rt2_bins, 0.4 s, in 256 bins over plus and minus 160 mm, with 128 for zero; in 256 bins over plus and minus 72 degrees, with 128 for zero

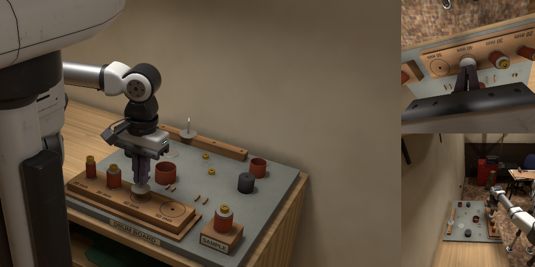R 534 -17 905, 0 0 -100, 1 100 0, 5. Base. Camera -163 -486 1455, 80 38 -46, 46 -89 7

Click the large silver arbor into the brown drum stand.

0 128 128 120 128 128 128 255 128 128 128
